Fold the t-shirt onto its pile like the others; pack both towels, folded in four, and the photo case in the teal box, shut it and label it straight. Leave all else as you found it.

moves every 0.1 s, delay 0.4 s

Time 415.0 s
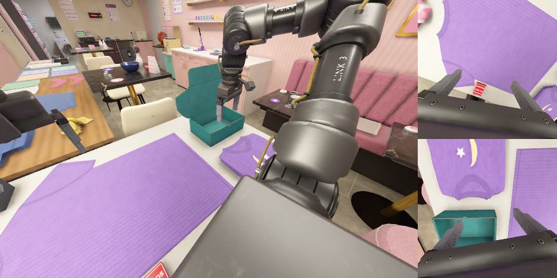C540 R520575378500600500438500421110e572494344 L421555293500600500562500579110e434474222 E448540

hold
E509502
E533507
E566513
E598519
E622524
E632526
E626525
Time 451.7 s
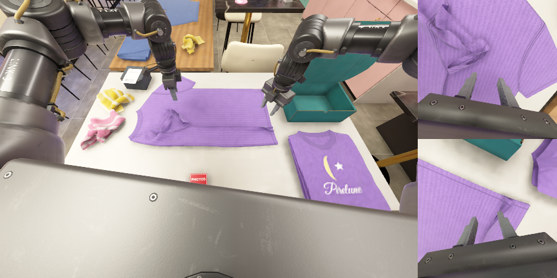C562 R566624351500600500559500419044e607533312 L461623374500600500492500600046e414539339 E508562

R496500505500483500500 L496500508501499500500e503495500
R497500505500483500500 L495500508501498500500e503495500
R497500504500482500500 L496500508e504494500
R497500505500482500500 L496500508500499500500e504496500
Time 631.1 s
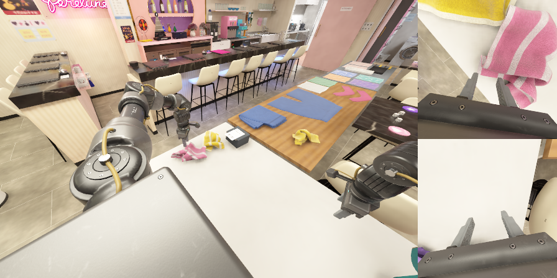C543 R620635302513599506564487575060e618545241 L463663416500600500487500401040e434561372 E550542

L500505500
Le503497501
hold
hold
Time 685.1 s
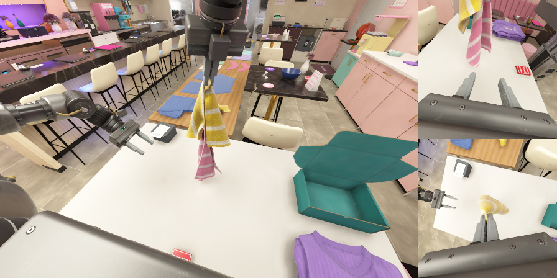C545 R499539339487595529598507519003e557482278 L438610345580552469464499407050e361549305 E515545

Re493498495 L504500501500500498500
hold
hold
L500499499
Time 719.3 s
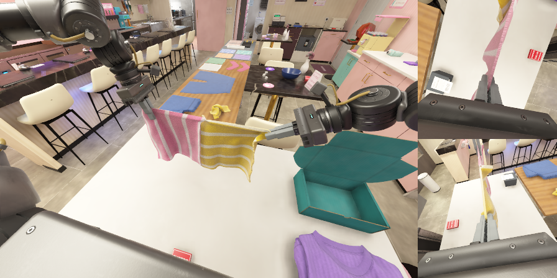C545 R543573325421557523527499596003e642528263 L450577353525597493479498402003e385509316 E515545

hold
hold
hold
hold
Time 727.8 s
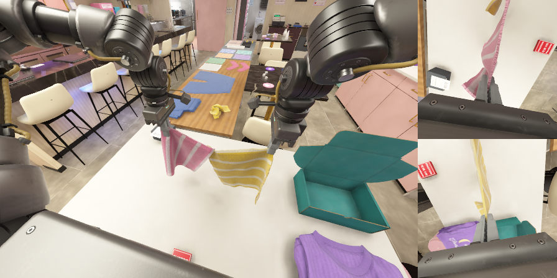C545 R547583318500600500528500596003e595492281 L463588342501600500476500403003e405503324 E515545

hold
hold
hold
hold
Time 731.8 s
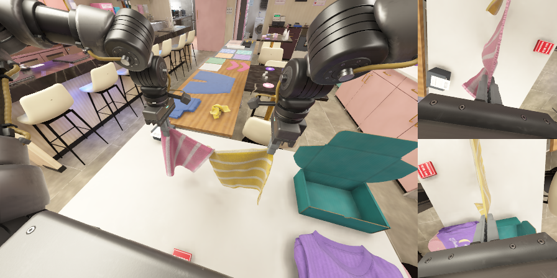C545 R547583318500600500528500596003e595492281 L463588342501600500476500403003e405503324 E515545

L497500501500500500509
L493500502
L491500502500500500509
L491500502
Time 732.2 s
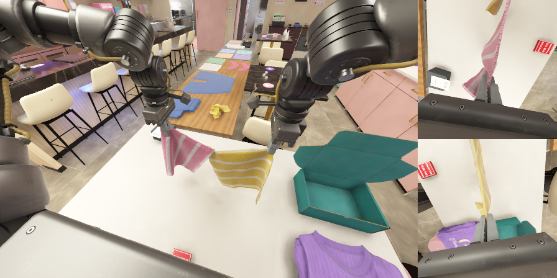C545 R547583318500600500528500596003e595492281 L463588342501600500476500403003e405503324 E515545

L491499502
L491499503
L491499503
L491500502
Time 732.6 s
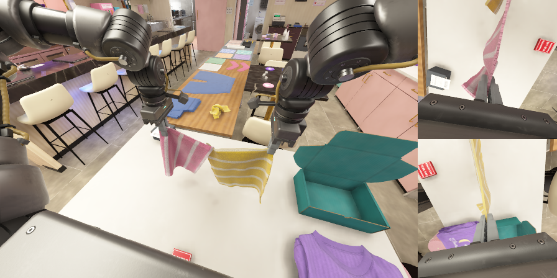C545 R547583318500600500528500596003e595492281 L460588343501600500476500403004e403504323 E515545

L491500502
L491500502
L491500503
L491500502
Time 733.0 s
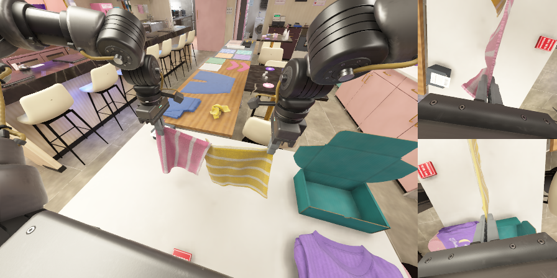C545 R547583318500600500528500596003e595492281 L457588344501600500476500403004e400504322 E515545

hold
hold
hold
hold
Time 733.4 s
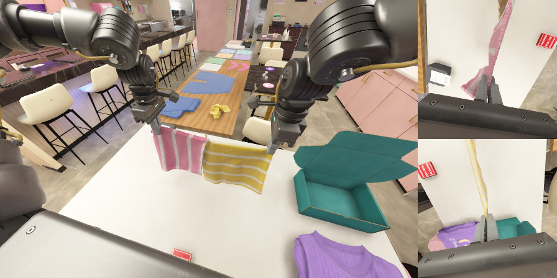C545 R547583318500600500528500596003e595492281 L453588345501600500475500403004e397505321 E515545

hold
hold
hold
hold
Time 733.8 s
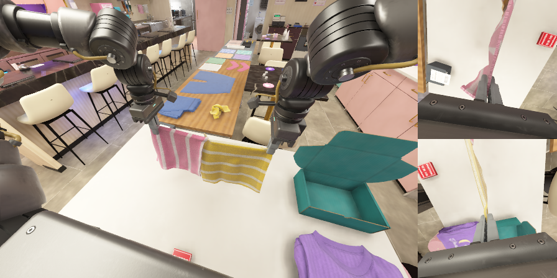C545 R547583318499600500528500596003e595492281 L452588345501600500476500403004e396506321 E515545

hold
hold
hold
hold
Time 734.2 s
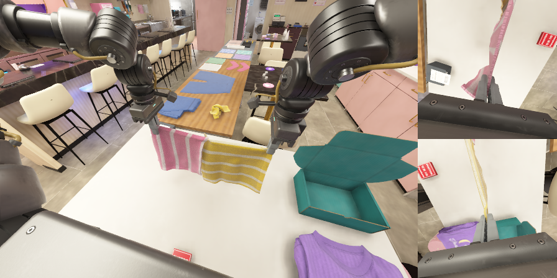C545 R547583318499600500528500596003e595492281 L452588345501600500476500403004e396506321 E515545

hold
hold
hold
hold
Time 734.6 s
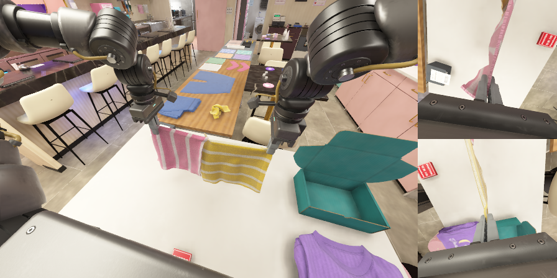C545 R547583318499600500528500596003e595492281 L452588345501600500476500403004e396506321 E515545

hold
hold
hold
hold
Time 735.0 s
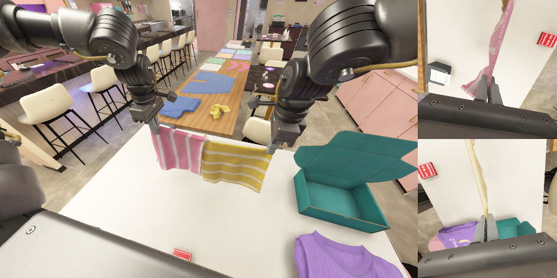C545 R547583318499600500528500596003e595492281 L452588345501600500476500403004e396506321 E515545

hold
hold
hold
hold
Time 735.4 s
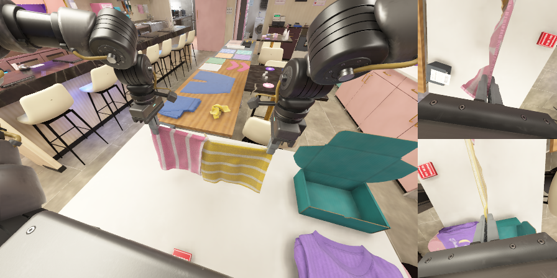C545 R547583318499600500528500596003e595492281 L452588345501600500476500403004e396506321 E515545

hold
hold
hold
hold
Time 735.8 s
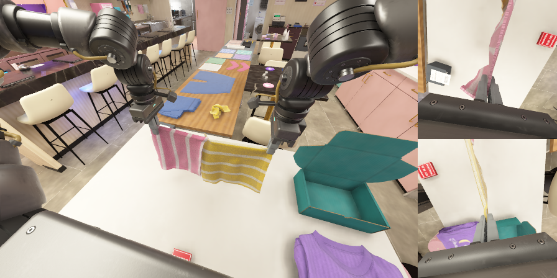C545 R547583318499600500528500596003e595492281 L452588345501600500476500403004e396506321 E515545

hold
L495500502
L492500503
L490500503
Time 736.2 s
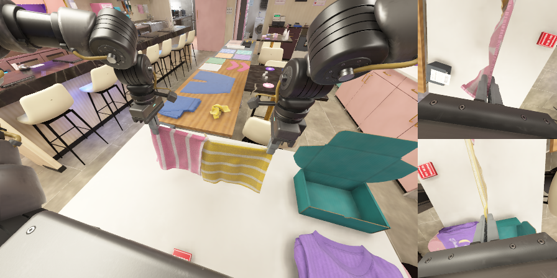C545 R547583318499600500528500596003e595492281 L452588345501600500476500403004e396506321 E515545

L489500502501500501500
L489499502
L489499502
L489500503
L489500503
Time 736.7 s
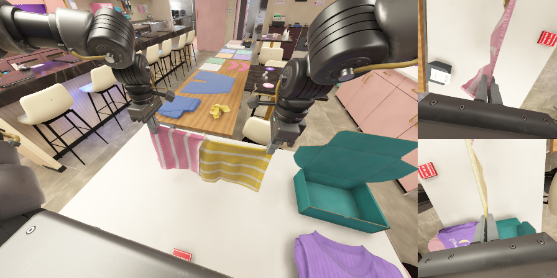C545 R546583318499600500528500596003e595492281 L450588346501600500475500403004e395506320 E515545

L492500502
hold
hold
hold
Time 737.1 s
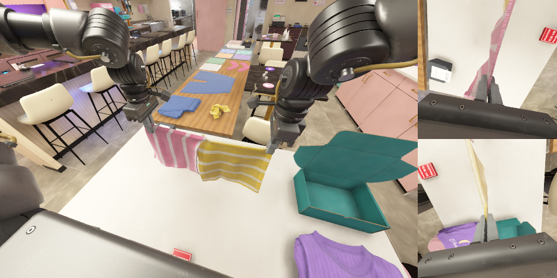C545 R546583318499600500528500596003e595492281 L447588347501600500475500403004e392507319 E515545

hold
hold
hold
hold
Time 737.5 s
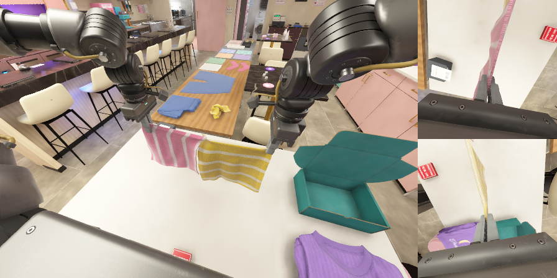C545 R546583318499600500528500596003e595492281 L445588348501600500475500403004e391507319 E515545

hold
hold
hold
hold
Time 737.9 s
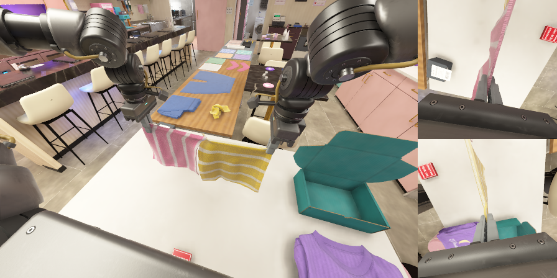C545 R546583318499600500528500596003e595492281 L445588348501600500475500403004e391507319 E515545

hold
hold
hold
hold
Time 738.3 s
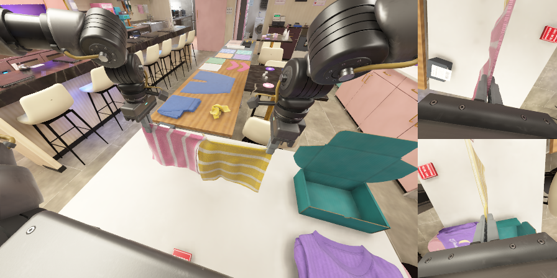C545 R546583318499600500528500596003e595492281 L445588348501600500475501403004e391507319 E515545

L495500501
L491500502e496498496
L489500503
L489500503
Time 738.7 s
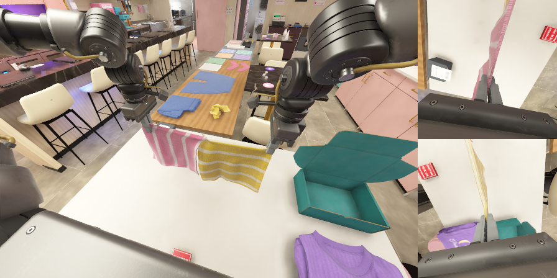C545 R546583318499600500528500596003e595492281 L445588348501600500475501403004e391507319 E515545

L489500502
L489500503e495498495
L489500503e497494493
L489499502e497494493
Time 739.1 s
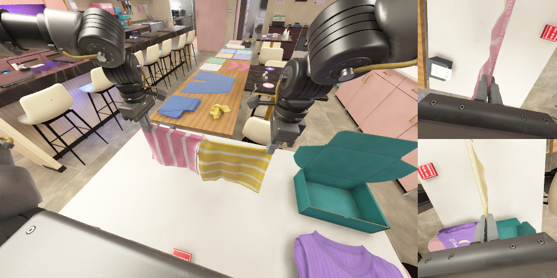C545 R546583318499600500528500596003e595492281 L443588348501600500475500403004e390507318 E515545

L492499501e498497496
hold
hold
hold
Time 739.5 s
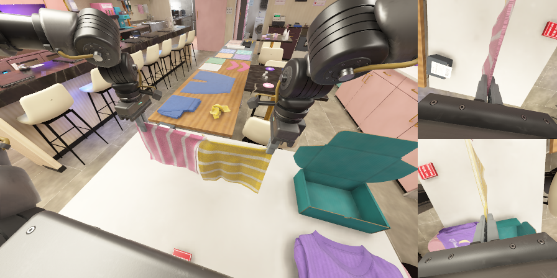C545 R546583318499600500528500596003e595492281 L440588349501600500475500403004e388506316 E515545

hold
hold
hold
hold
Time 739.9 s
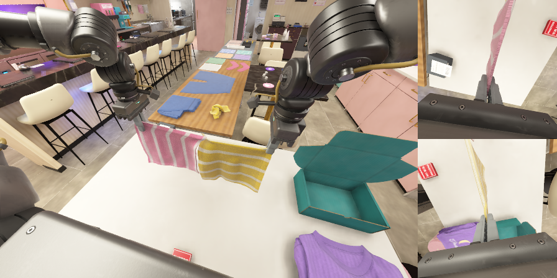C545 R546583318499600501528500596003e595492281 L438588350501600500475501403004e388506315 E515545

hold
hold
hold
hold
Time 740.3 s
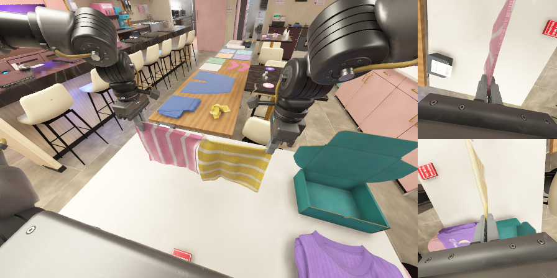C545 R546583318499600501528500596003e595492281 L438588350501600500475501403004e388506315 E515545

hold
hold
hold
hold
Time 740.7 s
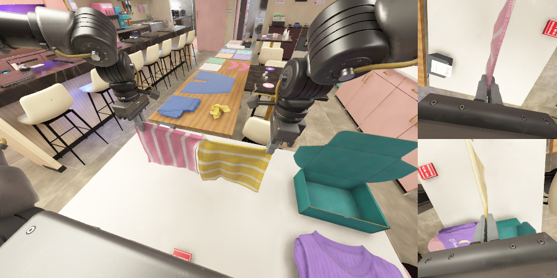C545 R546583318499600500528500596003e595492281 L438588350501600500475501403004e388506315 E515545

hold
hold
hold
hold
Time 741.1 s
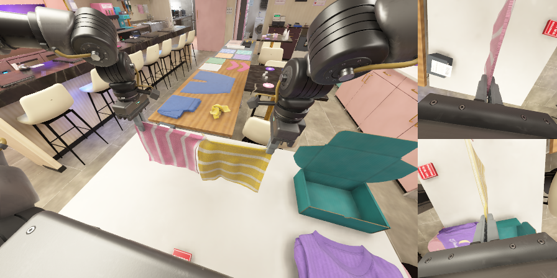C545 R546583318499600500528500596003e595492281 L438588350501600500475501403004e388506315 E515545

hold
hold
hold
hold
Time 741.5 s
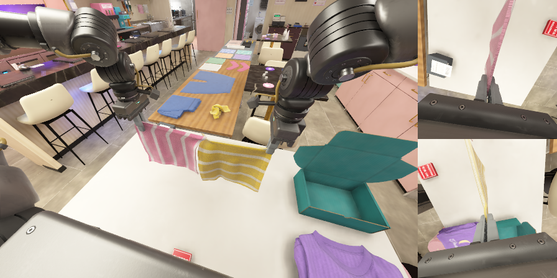C545 R546583318499600500528500596003e595492281 L438588350501600500475501403004e388506315 E515545

L501502499500501501490
L504503498500502501500
L506503498500502500500
L506503498500502500500
hold
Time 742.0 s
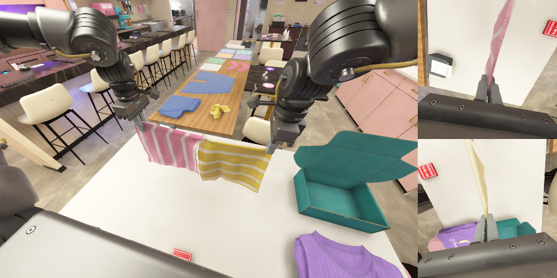C545 R546583318499600500528500596003e595492281 L438588350501600500475501403004e388506315 E515545

hold
hold
hold
hold
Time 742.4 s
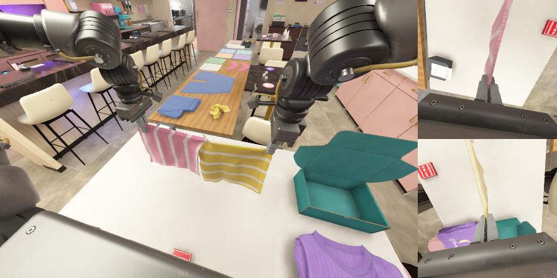C545 R546583318499600500528500596003e595492281 L441589349500600500472500404003e389506316 E515545

hold
hold
hold
hold
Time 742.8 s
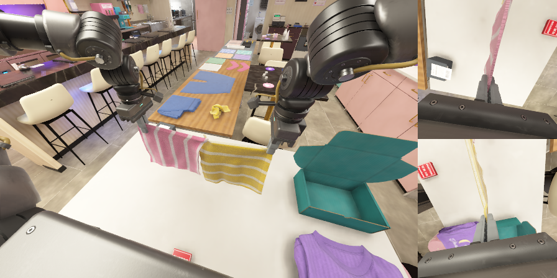C545 R547583318499600500528500596003e595492281 L441589349500600500472500404003e389506316 E515545

hold
hold
hold
hold
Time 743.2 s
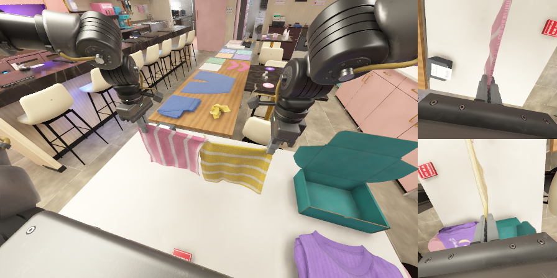C545 R547583318499600500528500596003e595492281 L441589349500600500472500404003e389506316 E515545

hold
hold
hold
hold
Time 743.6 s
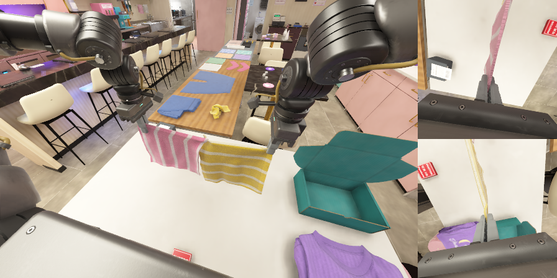C545 R547583318499600500528500596003e595492281 L441589349500600500472500404003e389506316 E515545

R506507514 L504507515
R510515529e492510513 L508515530
R512521537 L509522537
R511522535 L508524536
R510522529 L506524530
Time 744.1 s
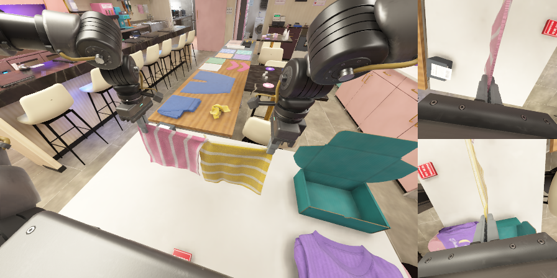C545 R547583318499600500528500596003e595492281 L441589349500600500472500404003e389506316 E515545

R508521522 L504522523
R507522517 L503522519
R507523515 L502524516e509519514
R506525513 L502525514e506520512
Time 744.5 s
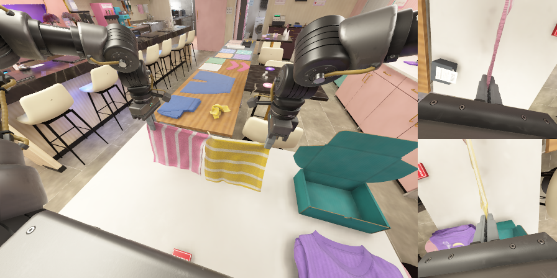C545 R550590330499600500528501596003e592497286 L444597360500600500472500404003e397510324 E515545

R505526509 L501525510
R503525502 L498524503
R501522495 L496523496e495518505
R499521488 L495522489e489521503
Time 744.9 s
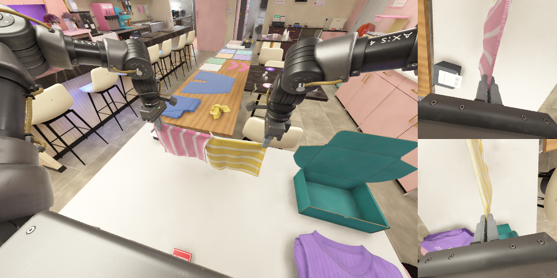C545 R552599338499600500528500596003e590504293 L446606369500600500472500404003e402516330 E515545

R498520485 L494521485
R497521483 L493521484
R498520483 L494520484
R498519482 L494520483
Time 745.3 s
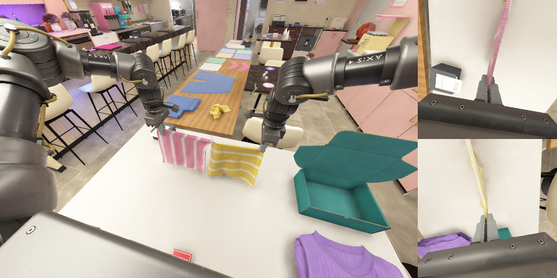C545 R553609339499600500528500596003e590511296 L446615371500600500472500404003e402523333 E515545

R497519480 L493519481
R496519479 L493519479
R496519478 L492519479
R496518478 L492519479
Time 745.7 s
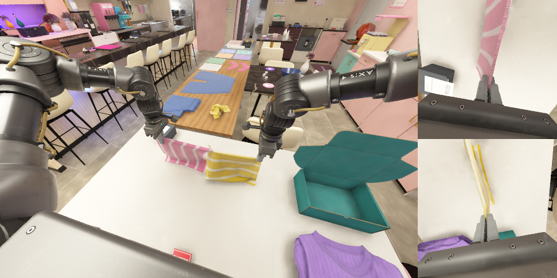C545 R551617334499600500528500596003e592515298 L444624365501600500472501404003e398529333 E515545

R497518479 L492518479
R497518478e496509505 L493518479e489519496
R497518478 L493518479
R496518478 L492518478
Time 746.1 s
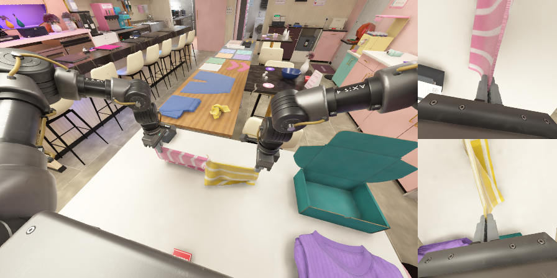C545 R549624326499600500528500596003e593519300 L442631357501600500472501404003e393534332 E515545

R496518478 L492518478
R496517478 L492517478
R496517477 L493517479
R496516477 L493517478e492515496
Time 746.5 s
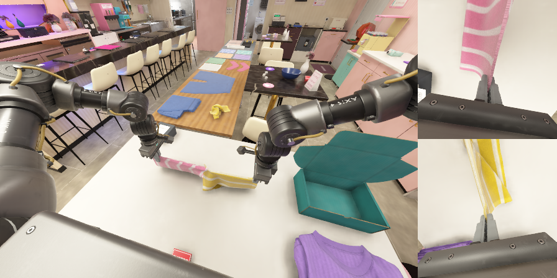C545 R546631318499600501528500596003e592523301 L440638349501600500472501404003e389540331 E515545

R496516477 L492516478e489519494
R496515478 L492515478e490517494
R496515478 L492514479e492515495
R496513478 L492513479
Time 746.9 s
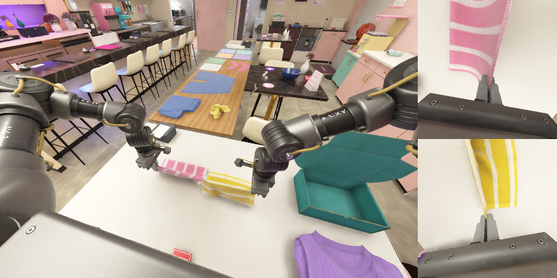C545 R544638309499600500528500596003e591529304 L437645341501600500472500404003e385545329 E515545

R496513477 L493513478
R496512477 L493512477
R496511477 L492511478
R496510477e484509505 L492510478
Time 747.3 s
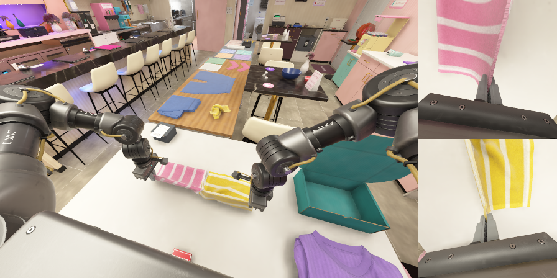C545 R541645301499600500528500596003e588535306 L435652332501600500472500404003e382552327 E515545

R497509478 L493510479
R498506485 L495506486
hold
hold
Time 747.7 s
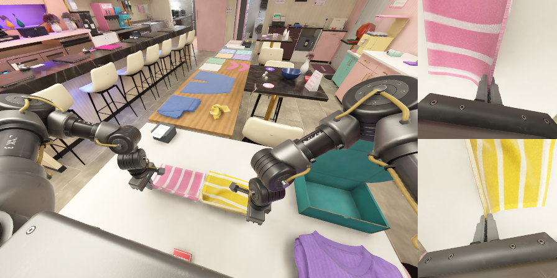C545 R539649292499600500528500596003e583540308 L432656324501600500472501404003e379556325 E515545

L499500500
hold
hold
R501506492 L499505495505500497500
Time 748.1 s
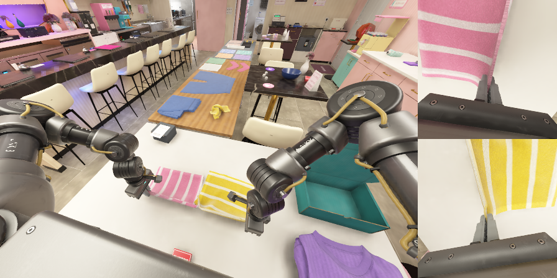C545 R537652287499600500528500596003e579543310 L431659318501600500472501404003e378559324 E515545

R499512486 L499510490510500494500
R497514482 L498512487513500492500
R497513483e490523503 L498511488513500492500
R497513484e495527502 L499509489514500492500
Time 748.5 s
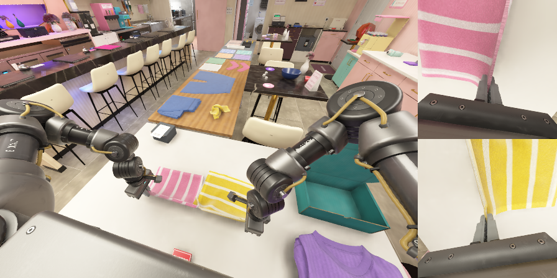C545 R537652287499600500528500596003e579543309 L431659318501600501472501404003e378559324 E515545

R498512486 L500507490514500492500
R499511488 L500505492514500492500
R499509490e496517500 L500503494513500492500
R498508491e499520499 L499502497513500492500e477510454
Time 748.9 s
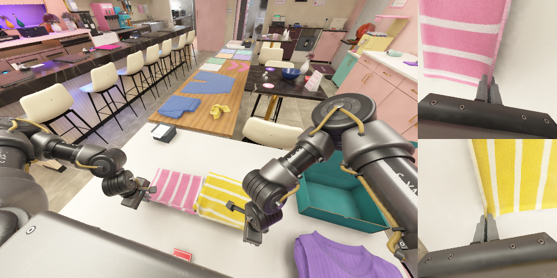C545 R536657280499600500528500596003e575550311 L431664313511598517473519406003e369565315 E515545

R499508493e500520498 L498500499514500493500
R499508493e498518498 L497500500514499493500
R499507492e496514499 L496500499513499494500e497520480
R499506491e493510500 L496500496512499495500
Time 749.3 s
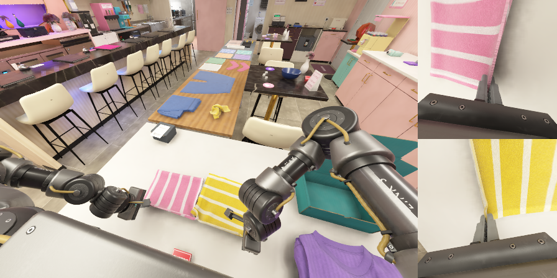C545 R535661276500600500528500596003e573558311 L431666310521592533476537410003e357571297 E515545

R498505489e491511499 L495500493510499497500
R498503488e491512499 L494500492507499498500
R498502486e490513499 L495500490504499499500
R498502485e489515498 L495500488
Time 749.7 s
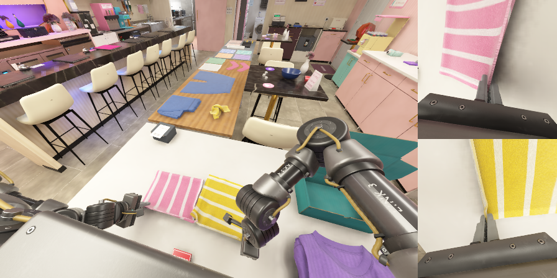C545 R533664273499600500528500596003e573565310 L431667308529583547480553418003e353577286 E515545

R497501486 L495499487502499500500
R497501485 L494499486
R498501488 L496500489
R500501493 L497500495501500500500
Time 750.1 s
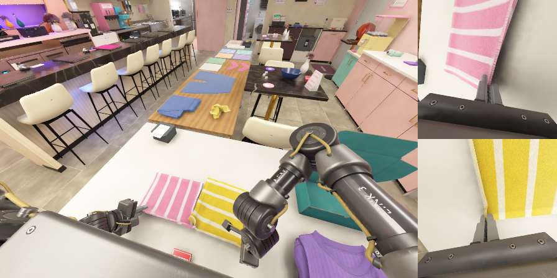C545 R532665268499600500528500596003e570569310 L429666305531579553482560422003e353583282 E515545

hold
hold
hold
R500501500 L501500500500499501500
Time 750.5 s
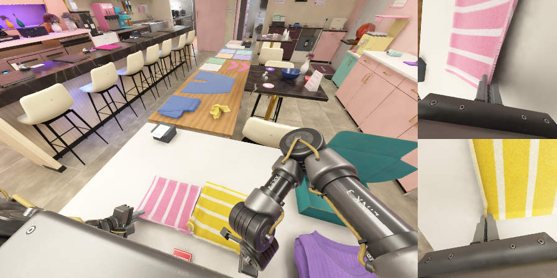C545 R531666264499600500528500596003e564573310 L428667300531578554483561423003e353585280 E515545

R498503501 L503500500500499502500
R497504502 L505500500500498503500
R497505503500500500510 L505500500500499504510
R498503502500500500507 L503500500501499503506
